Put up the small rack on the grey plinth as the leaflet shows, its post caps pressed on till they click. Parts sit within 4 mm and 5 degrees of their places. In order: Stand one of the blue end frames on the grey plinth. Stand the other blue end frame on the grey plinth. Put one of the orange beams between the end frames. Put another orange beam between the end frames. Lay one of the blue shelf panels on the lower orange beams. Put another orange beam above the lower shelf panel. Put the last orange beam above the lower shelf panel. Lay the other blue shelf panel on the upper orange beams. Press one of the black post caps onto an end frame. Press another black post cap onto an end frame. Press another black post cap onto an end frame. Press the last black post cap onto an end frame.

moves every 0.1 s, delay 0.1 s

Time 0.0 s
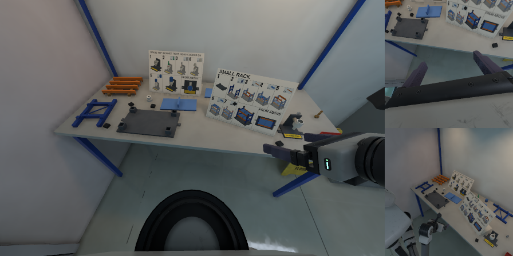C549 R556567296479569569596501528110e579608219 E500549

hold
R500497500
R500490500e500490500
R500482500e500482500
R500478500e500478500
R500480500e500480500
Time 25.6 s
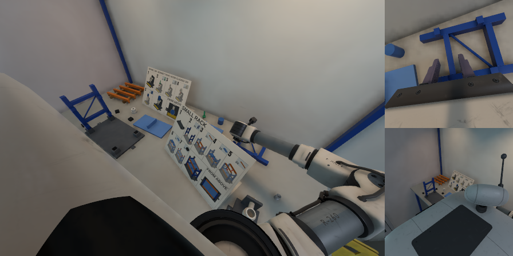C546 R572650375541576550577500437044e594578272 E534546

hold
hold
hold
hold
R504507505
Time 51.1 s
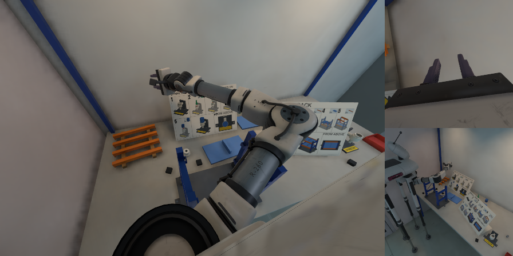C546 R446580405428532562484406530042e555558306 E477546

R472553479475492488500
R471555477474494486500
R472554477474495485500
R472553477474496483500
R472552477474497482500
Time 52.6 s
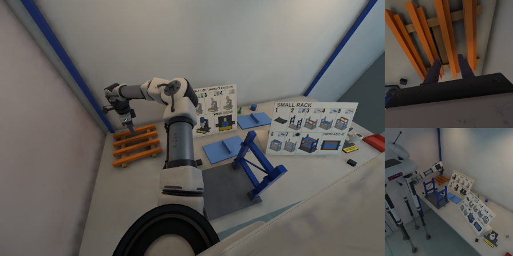C546 R410636375500600500460500592042e489555333 E477546

R500500500
hold
hold
R499516500
R499530499500500501500
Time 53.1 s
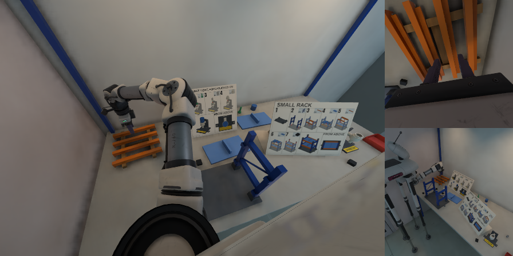C546 R410638376500600501461499592042e487556333 E477546

R499536499
R499532499e495513503
R499528499
R500524500
R501515500
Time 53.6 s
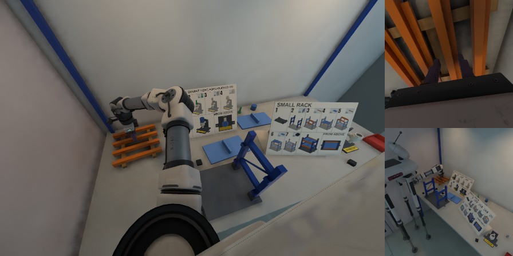C546 R410654375500600501461499592042e485564335 E477546

R500505500
hold
R500500500500500500460
R500500500500500500460
R500500500500500500460
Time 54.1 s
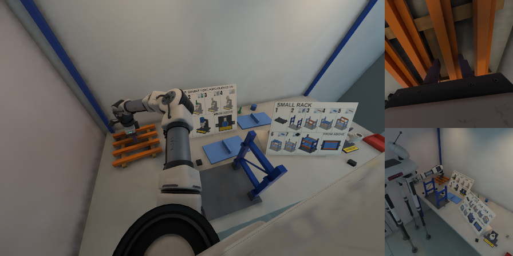C546 R410655375500600501461499592042e485565335 E477546

hold
hold
R500500500500500500472
hold
hold
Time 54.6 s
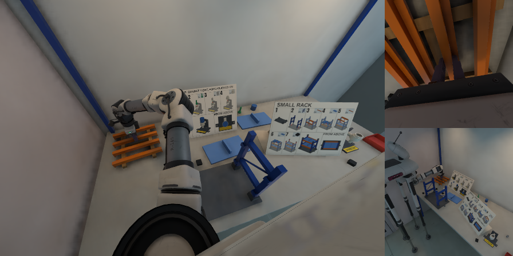C546 R410655375500600501461499592017e485565335 E477546

hold
hold
R500485500
R501469500500502500500
R507461496500510501500
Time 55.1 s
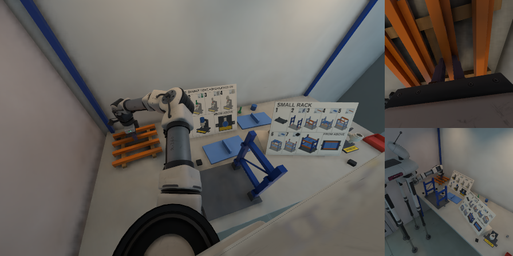C546 R410650375500600501462499592017e486561334 E477546

R515466491499520501500
R522477486499529502500e530480494
R526487483499535502500e537489495
R529493482499538502500e541496495
R530495482499538502500e540499494
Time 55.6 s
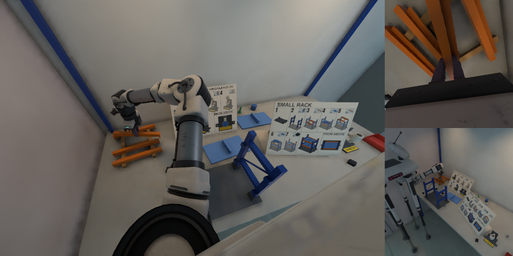C546 R421639368496600501513499599017e502553331 E477546

R531496482499538502500e539499492
R531495482498539501500e539502491
R532495483498539500500e538503490
R534496484498539500500e538504488
R535496485499539499500e536501486
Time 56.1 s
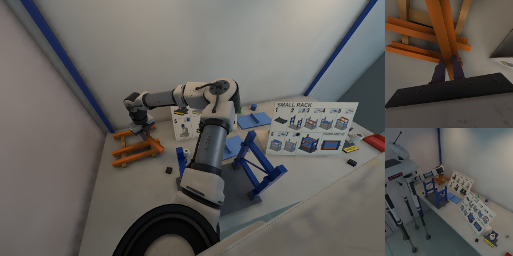C546 R436637360495600502569502573017e519553327 E477546

R536495485500539499500e533501485
R538495486501538498500e532500483
R540495488501538497500e532501482
R543496489502539496500e528495480
R545496490504539494500e528499480
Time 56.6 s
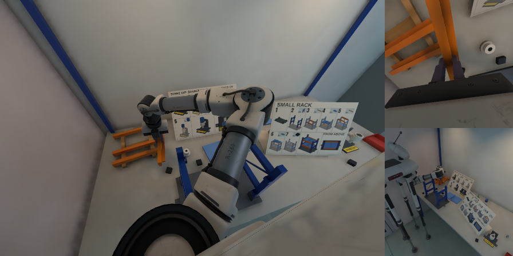C546 R458634353501600506600499504017e540553317 E477546

R549496492506537492500e524497480
R551495494507536491500e525502480
R556495497509536490500e523498479
R559495497511536489500e524503478
R561494496512536491500e525501473
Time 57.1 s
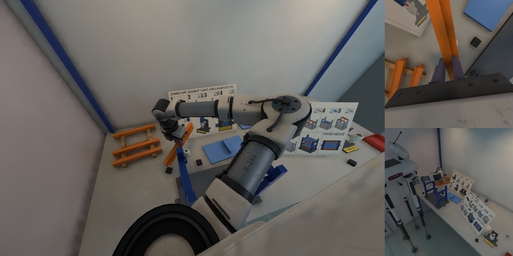C546 R483632351520597513584490446017e551553308 E477546

R561495491512535495500e527497465
R559495482508534503500e535497450
R552495473503531512500e541506436
R537498467496523520500
R522501465492514523500
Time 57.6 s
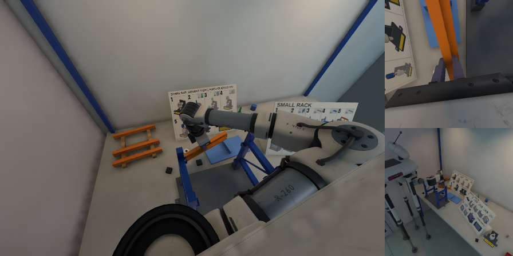C546 R513630342522597510538501408017e568554285 E477546

R512506469493507518500
R507508475496504511500
R503507485
R501503494
hold
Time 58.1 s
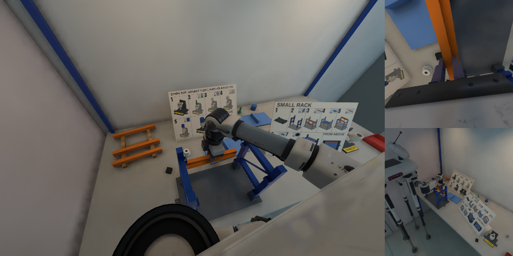C546 R518633330500600501528501404017e579563262 E477546

hold
hold
R501500497499500500500
R502501493
R503501491
